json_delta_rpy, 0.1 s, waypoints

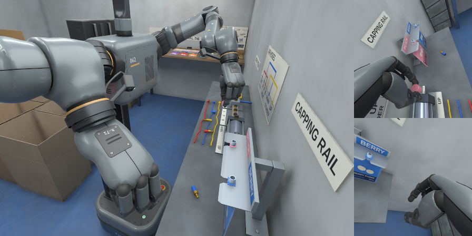R 434 -494 1091, -1 -1 -100, 95 -31 -1, 13, tips 17 26 123, 25 67 125, 6 44 75, -13 40 67. L 490 -10 1073, -1 4 -100, -59 81 4, 5, tips 16 -32 123, 25 -62 125, 6 -45 63, -14 -43 57. Base. Camera 564 -643 1358, -33 79 -51, 91 41 3

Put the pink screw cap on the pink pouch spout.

{"right": {"position": {"x": -0.2, "y": -0.6, "z": -0.4}, "rotation": {"roll": 0.1, "pitch": 0.0, "yaw": 0.0}, "grip": 0.14, "thumb": {"thumb_x": 0.2, "thumb_y": -0.3, "thumb_z": 0.0}, "index": {"index_x": 0.3, "index_y": 0.7, "index_z": 0.1}, "middle": {"middle_x": 0.0, "middle_y": 0.2, "middle_z": -0.5}, "ring": {"ring_x": -0.1, "ring_y": 0.1, "ring_z": -0.5}}, "left": {"position": {"x": 16.8, "y": -46.7, "z": 7.9}, "rotation": {"roll": -0.3, "pitch": -1.4, "yaw": 13.0}, "grip": 0.00, "thumb": {"thumb_x": 3.9, "thumb_y": -12.2, "thumb_z": -3.8}, "index": {"index_x": -1.0, "index_y": 12.1, "index_z": -4.2}, "middle": {"middle_x": 0.0, "middle_y": -0.1, "middle_z": 0.0}, "ring": {"ring_x": 0.1, "ring_y": -0.3, "ring_z": 0.1}}}
